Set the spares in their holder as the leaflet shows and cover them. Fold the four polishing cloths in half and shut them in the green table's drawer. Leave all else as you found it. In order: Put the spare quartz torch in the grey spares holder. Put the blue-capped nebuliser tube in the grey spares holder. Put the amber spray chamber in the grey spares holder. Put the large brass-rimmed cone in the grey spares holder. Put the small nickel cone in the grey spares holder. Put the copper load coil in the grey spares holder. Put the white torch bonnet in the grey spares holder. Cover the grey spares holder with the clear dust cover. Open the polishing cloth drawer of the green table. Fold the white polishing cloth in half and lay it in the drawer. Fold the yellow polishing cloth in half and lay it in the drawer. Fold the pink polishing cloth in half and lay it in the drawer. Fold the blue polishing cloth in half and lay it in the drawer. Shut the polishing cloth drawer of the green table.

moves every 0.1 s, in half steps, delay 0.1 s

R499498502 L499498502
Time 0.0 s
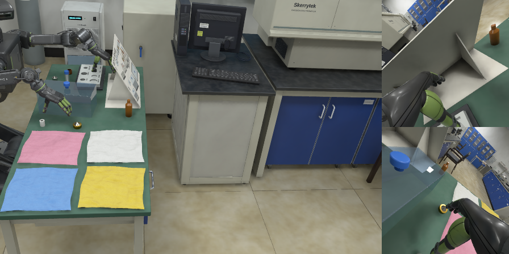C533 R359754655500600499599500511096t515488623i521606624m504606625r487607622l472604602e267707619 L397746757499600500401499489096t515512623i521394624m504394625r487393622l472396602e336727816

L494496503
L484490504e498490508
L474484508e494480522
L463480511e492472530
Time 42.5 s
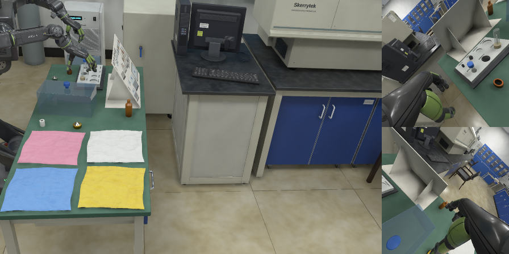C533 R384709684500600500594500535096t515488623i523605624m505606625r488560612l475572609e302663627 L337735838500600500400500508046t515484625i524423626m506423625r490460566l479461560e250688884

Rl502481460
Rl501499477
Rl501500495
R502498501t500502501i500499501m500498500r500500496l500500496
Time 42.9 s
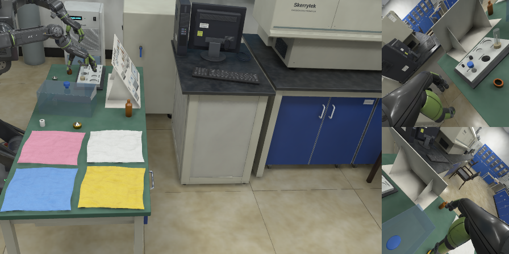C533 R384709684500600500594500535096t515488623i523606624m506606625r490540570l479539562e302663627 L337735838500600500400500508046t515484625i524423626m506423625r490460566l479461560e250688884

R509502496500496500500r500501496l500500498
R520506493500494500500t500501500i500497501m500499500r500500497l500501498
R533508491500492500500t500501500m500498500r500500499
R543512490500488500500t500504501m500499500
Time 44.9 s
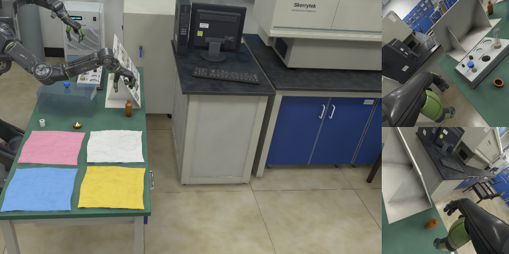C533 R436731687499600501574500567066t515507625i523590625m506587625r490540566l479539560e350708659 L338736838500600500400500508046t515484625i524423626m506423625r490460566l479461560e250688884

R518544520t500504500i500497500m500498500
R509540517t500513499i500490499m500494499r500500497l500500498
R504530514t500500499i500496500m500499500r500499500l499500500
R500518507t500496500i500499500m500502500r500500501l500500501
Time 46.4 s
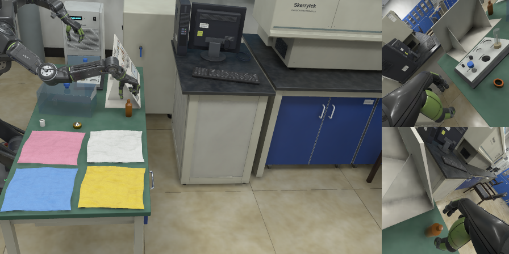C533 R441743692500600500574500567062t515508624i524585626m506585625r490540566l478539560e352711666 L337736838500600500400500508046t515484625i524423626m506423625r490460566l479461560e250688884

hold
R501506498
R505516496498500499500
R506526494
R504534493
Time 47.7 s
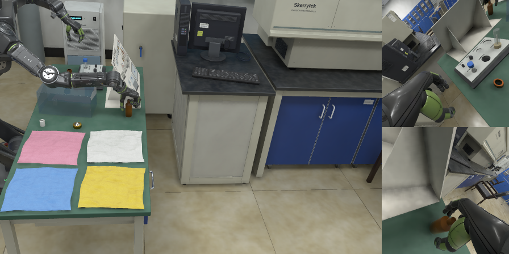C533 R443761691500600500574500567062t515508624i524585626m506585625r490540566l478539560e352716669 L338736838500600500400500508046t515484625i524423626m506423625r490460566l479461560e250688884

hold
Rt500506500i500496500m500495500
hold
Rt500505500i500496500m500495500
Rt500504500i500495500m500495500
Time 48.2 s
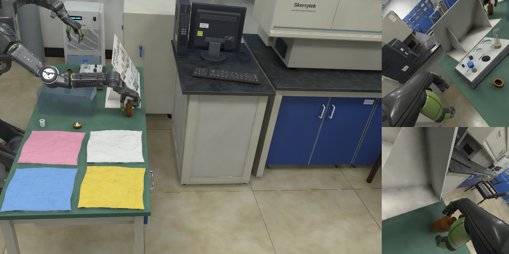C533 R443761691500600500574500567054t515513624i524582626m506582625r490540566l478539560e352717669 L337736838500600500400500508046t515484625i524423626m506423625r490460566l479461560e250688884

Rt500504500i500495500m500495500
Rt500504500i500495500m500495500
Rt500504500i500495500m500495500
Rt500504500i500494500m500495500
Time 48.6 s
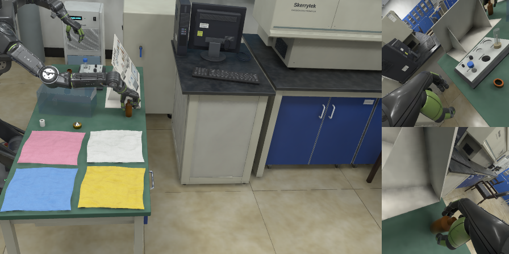C533 R443761691500600500574500567042t515518624i524576626m506575625r490540566l478539560e352717669 L337736838500600500400500508046t515484625i524423626m506423625r490460566l479461560e250688884

Rt500504500i500494500m500495500
Rt500504500i500494500m500496500
Rt500504500i500494500m500496500
Rt500499500i500499500m500496500
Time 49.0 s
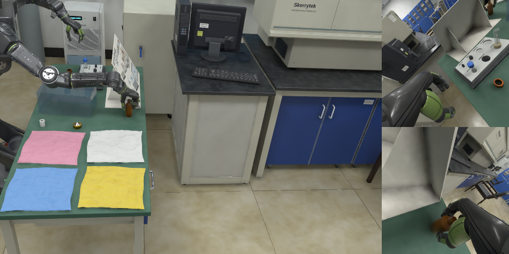C533 R443761691500600500574500567032t515522624i524569626m506569625r490540566l478539560e352717669 L337736838500600500400500508046t515484625i524423626m506423625r490460566l479461560e250688884

Rm500496500
R498498499m500495500
Rt500506499i500495499m500499499r500500499
Rt501514498i499493499m500498499r500500497l501500498
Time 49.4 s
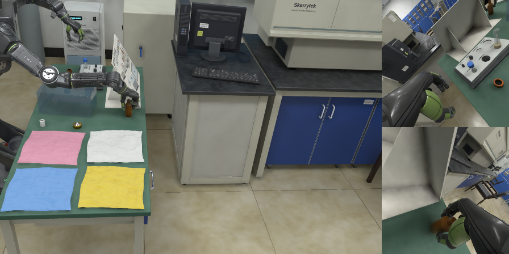C533 R443761691500600500574500567032t515520624i524568626m506565625r490540566l478539560e352717669 L337736838500600500400500508046t515484625i524423626m506423625r490460566l479461560e250688884

Rt501518496i499491498m500496498
Rt501513497i499493498m500496498r500500497l501501497
Rt501512498r500500497
Rm500495498r500500497l501500498
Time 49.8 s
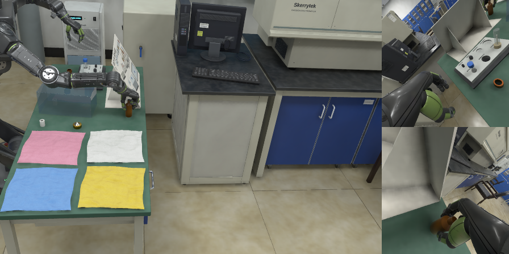C533 R443761691500600500574500567029t515523624i524567626m506566625r490540563l479540557e352717669 L337736838500600500400500508046t515484625i524423626m506423625r490460566l479461560e250688884

Rr500500497l500500498
hold
Rm500496499r500500497l500500498
hold
Rr500501498l500501498e501488491
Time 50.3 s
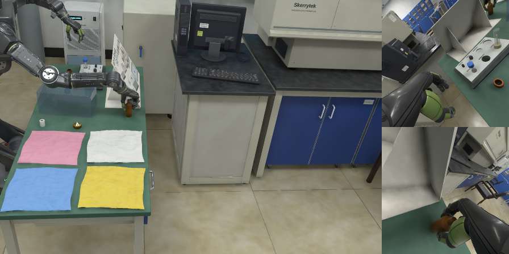C533 R443761691500600500574500567029t515522624i524567625m506566625r490540559l479540554e352717669 L337736838500600500400500508046t515484625i524423626m506423625r490460566l479461560e250688884

Re501478482
Re501474482
R498496499r499501499l500501499e503476488
Re502476489
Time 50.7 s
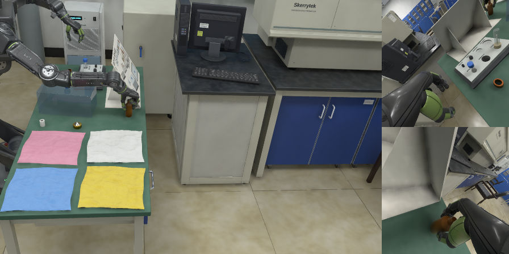C533 R443761691500600500574500567029t515522624i524567625m506566625r490541557l478541552e352713666 L337735838500600500400500508046t515484625i524423626m506423625r490460566l479461560e250688884

Re502476489
Rr500501499l500500499e501476491
Re502474492
R498494499e503474495
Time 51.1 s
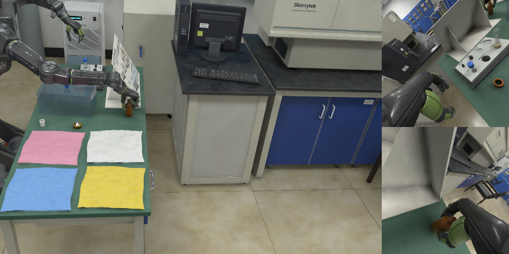C533 R443761691500600500574500567029t515522624i524567625m506566625r490542556l478542551e352708664 L338736838500600500400500508046t515484625i524423626m506423625r490460566l479461560e250688884

Re502478497
Re504474498
hold
Re506474501
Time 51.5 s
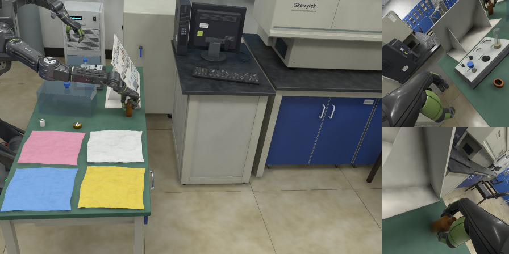C533 R443761691500600500574500567029t515522624i524567625m506566625r490542556l478542551e353702662 L338736838500600500400500508046t515484625i524423626m506423625r490460566l479461560e250688884

R497496501498500499500
R499494497e506476501
Re509478505
hold
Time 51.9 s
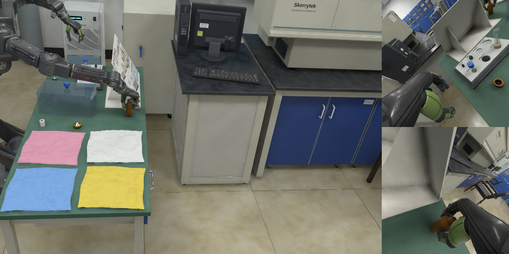C533 R443761691500600499574500567029t515522624i524567625m506566625r490542556l478542551e354697662 L338736838500600500400500508046t515484625i524423626m506423625r490460566l479461560e250688884

Re504492505
hold
hold
hold
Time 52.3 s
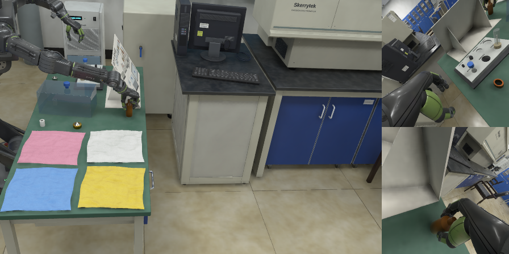C533 R443761691500600500574500567029t515522624i524567625m506566625r490542556l478542551e355695663 L338735838500600500400500508046t515484625i524423626m506423625r490460566l479461560e250688884

hold
R497486498
R497472498
R495454497
R490442497
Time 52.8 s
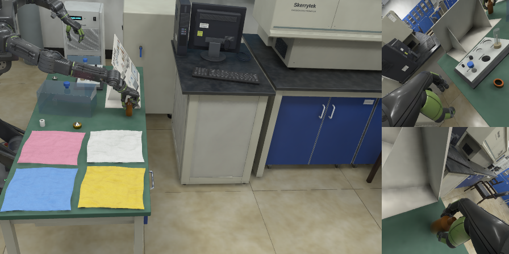C533 R443758690500600499574500567029t515522624i524567625m506566625r490542556l478542551e354693662 L338736838500600500400500508046t515484625i524423626m506423625r490460566l479461560e250688884

R484432491t502514497i499492498m500495498r500501500
R478426490t502516497i499491498m500494498
R469426489t503517496i499490498m500493498e473462463 Le502500501
R460432488502502501500e466464459
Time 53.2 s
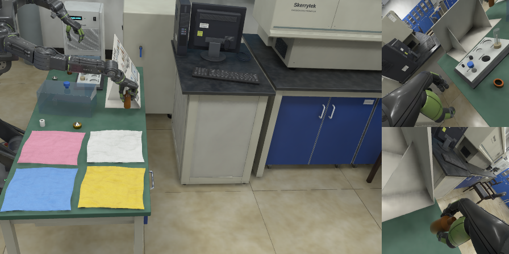C533 R440745689500600499574500567029t515523624i524567626m506566625r490543556l478542551e351687656 L338736838500600500400500508046t515484625i524423626m506423625r490460566l479461560e250688884

R452436486t502517496i498490497
R445440487502500501500
R443446487
R439452490
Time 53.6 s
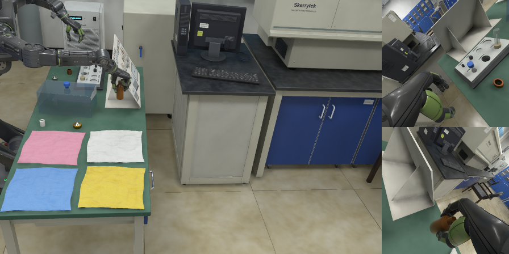C533 R430731686500600500575500567028t516523624i524567626m506566625r490543556l478542551e342681646 L337735838500600500400500508046t515484625i524423626m506423625r490460566l479461560e250688884

R435456492
R432460497
R429464510
R430470521502498501500
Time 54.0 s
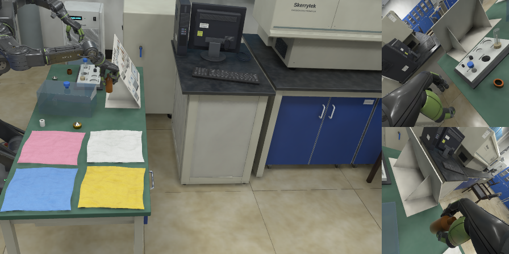C533 R416722684501600500575500567028t516523624i524567626m506566625r490543556l478542551e331681637 L338735838500600500400500508046t515484625i524423626m506423625r490460566l479461560e250688884

R431474531502496501500
R433478540
R436482546499498502500
R440484551499496502500
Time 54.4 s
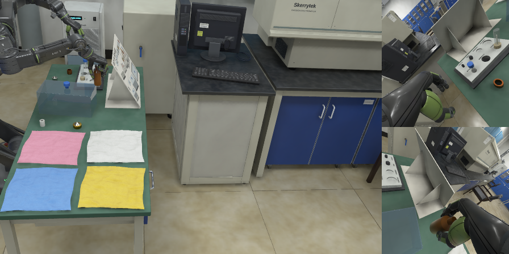C533 R401717690501600500574499568028t516523624i524567626m506566625r490543556l478542551e323683632 L338736838500600500400500508046t515484625i524423626m506423625r490460566l479461560e250688884

R444490556502496501500
R450494561502496501500
R456498564502496501500
R460500569500496500500e519486511
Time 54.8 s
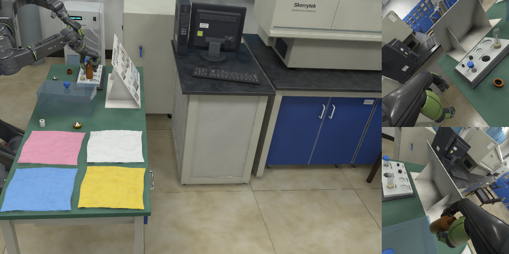C533 R389715702500600500572500569028t516523624i524567626m506566625r490543556l478542551e322684631 L337736838500600500400500508046t515484625i524423626m506423625r490460566l479461560e250688884

R465500572500496500500e528480516
R469498572500494500500e535478523
R471500573t500511497i499492498m500496498
R471500573502496501500
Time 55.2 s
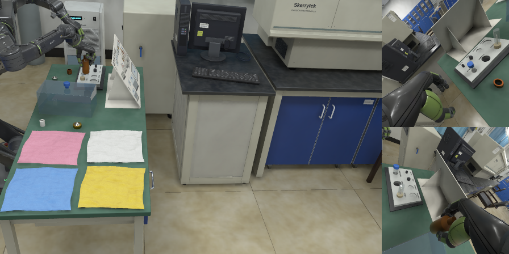C533 R382716717500600500570500572028t516523624i524567626m506566625r490543556l478542551e328680635 L337736838500600500400500508046t515484625i524423626m506423625r490460566l479461560e250688884

R471500573502496501500
R474500573500496500500i499493498
R473502574500496500500e547476546
R471502573e545474550
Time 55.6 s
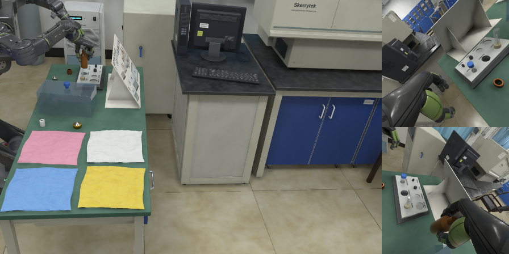C533 R376716733500600500568500574029t515522624i524567626m506566625r490543556l478542551e338676642 L337736838500600500400500508046t515484625i524423626m506423625r490460566l479461560e250688884

R472502572500496500500e543474553
R474502573
R476504574503496499500
R477504572
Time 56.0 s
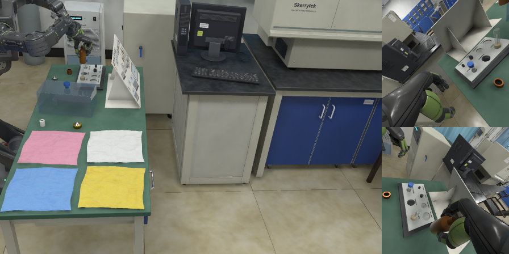C533 R371717749500600500566501575029t515522624i524567625m506566625r490543556l478542551e348670655 L337736838500600500400500508046t515484625i524423626m506423625r490460566l479461560e250688884

R477508572500498500500
R477508572500498500500e535482576
R477510572500496500500
R478514573
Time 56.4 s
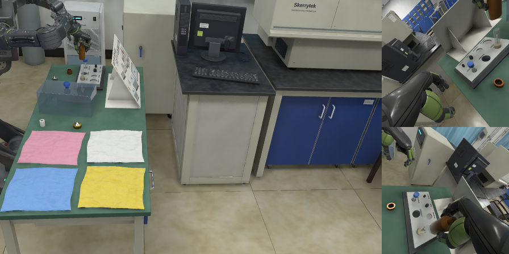C533 R366719765500600500564500577029t515522624i524567625m506566625r490543556l478542551e356667670 L337736838500600500400500508046t515484625i524423626m506423625r490460566l479461560e250688884

R480522570
R483526564
R487540555
R489556542t502512498e514524552
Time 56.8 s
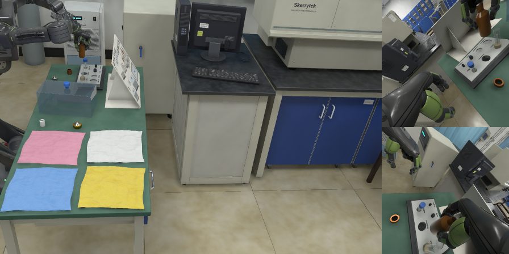C533 R363723780500600500563500577029t515522624i524567625m506566625r490543556l478542551e362667687 L337736838500600500400500508046t515484625i524423626m506423625r490460566l479461560e250688884

R494568522t502513498i499492498e510532534
R497572505t502515497m499495498e509542517
R498566496t501513497m499496499e507542508
R498558496t501512498i498493498m500496499
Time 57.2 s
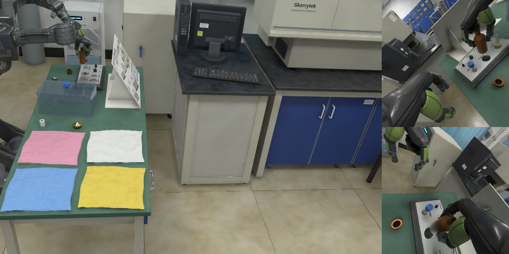C533 R361739788500600500563500577029t515522624i524567625m506566625r490543556l478542551e364674696 L337736838500600500400500508046t515484625i524423626m506423625r490460566l479461560e250688884

R499542497
R499528497
R498512499
hold
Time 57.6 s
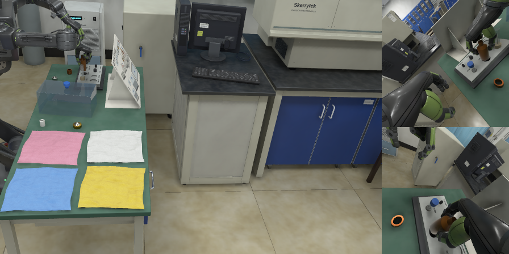C533 R361749788500600500563500577029t515522624i524567625m506566625r490543556l478542551e365681697 L337736838500600500400500508046t515484625i524423626m506423625r490460566l479461560e250688884

hold
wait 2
R500498496
hold
R500498496
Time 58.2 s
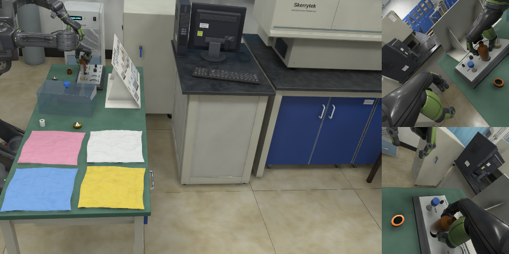C533 R361749788500600500563500577029t515522624i523567625m506566625r490543556l478542551e365682697 L337736838500600500400500508046t515484625i524423626m506423625r490460566l479461560e250688884

hold
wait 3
R500498496
R500498493
R501498491
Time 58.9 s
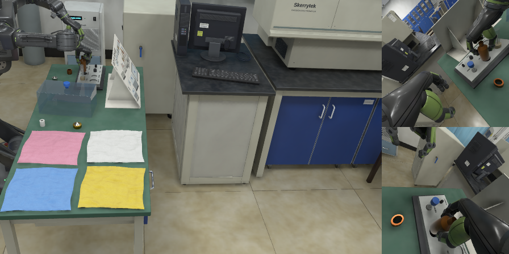C533 R362749787500600500563500577029t515522624i523567625m506566625r490543556l478542551e365682696 L337736838500600500400500508046t515484625i524423626m506423625r490460566l479461560e250688884

R502498492
R503498490
R501500491
R499504495
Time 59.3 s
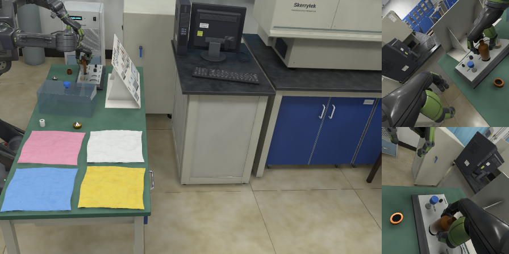C533 R362750786500600500563500577029t515522624i523567625m506566625r490543556l478542551e365682695 L337736838500600500400500508046t515484625i524423626m506423625r490460566l479461560e250688884

R499506497
R499508497
R499508497
R499506497
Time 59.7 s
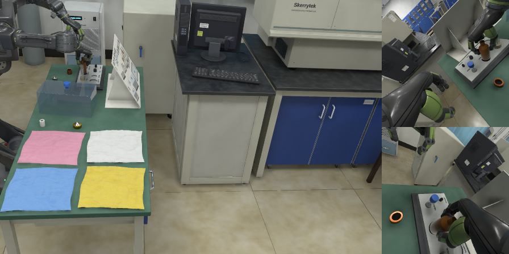C533 R362751785500600500563500577029t515522624i523567625m506566625r490543556l478542551e365683694 L337736838500600500400500508046t515484625i524423626m506423625r490460566l479461560e250688884

R499506497
R498508499
R498508499
R498506496
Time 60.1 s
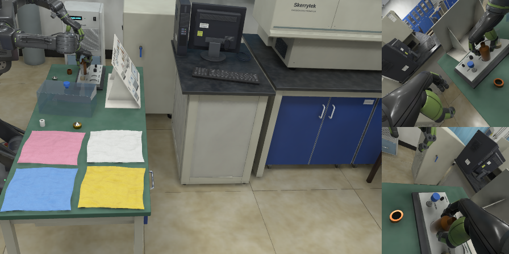C533 R363753786500600500563500577029t515522624i523567625m506566625r490543556l478542551e365684694 L337736838500600500400500508046t515484625i524423626m506423625r490460566l479461560e250688884

R498506496
R498506496
R499506497
R498506499
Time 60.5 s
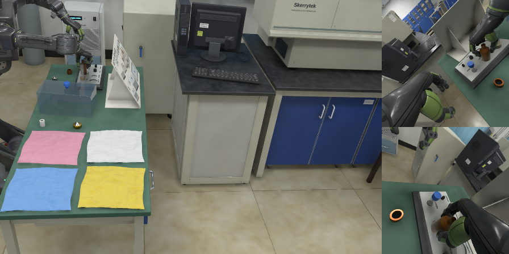C533 R363755785500600500563500577029t515523624i523567625m506566625r490543556l478542551e365686694 L337736838500600500400500508046t515484625i524423626m506423625r490460566l479461560e250688884

R497508498e501502505
R498508496e501500503
R499506497
R499506497t500512497i500492498
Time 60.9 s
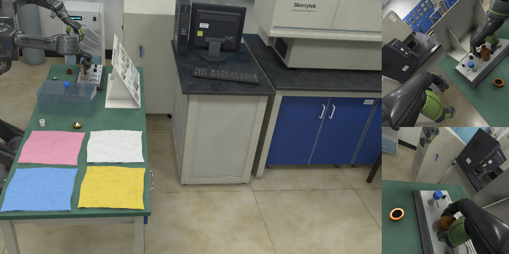C533 R363757786500600500563500577029t515523624i524567625m506566625r490543556l478542551e365686695 L337736838500600500400500508046t515484625i524423626m506423625r490460566l479461560e250688884

R498506496
R498506496
R497506498t501512497
R498496496t502515497i498491498m500493498
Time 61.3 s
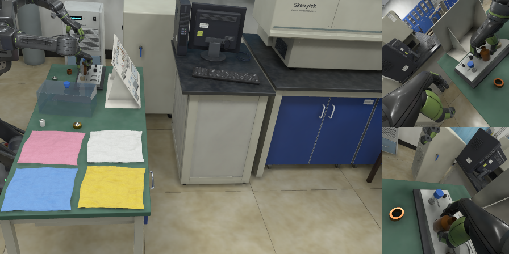C533 R363758786500600500563500577029t514523624i525567625m506567625r490543556l478542551e365687695 L337736838500600500400500508046t515484625i524423626m506423625r490460566l479461560e250688884

R498496496
hold
hold
hold
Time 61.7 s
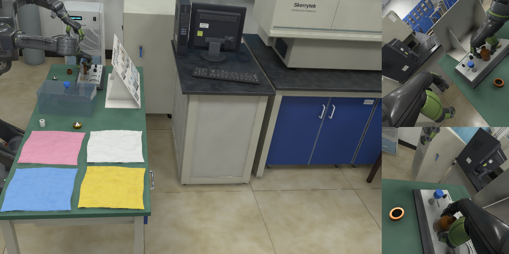C533 R363758786500600500563500577028t515523624i524567626m506566625r490543556l478542551e365687695 L337736838500600500400500508046t515484625i524423626m506423625r490460566l479461560e250688884

hold
Rt501508499i499495499m500496499
Rt500501500i500499500m500499500
Rt500498500i500502500m500502500
Rt500496500i500504500m500504500
Rt500491500i500511500m500511500r500499502l500499501
Rt500489500i500514500m500516500r500498503l500499504
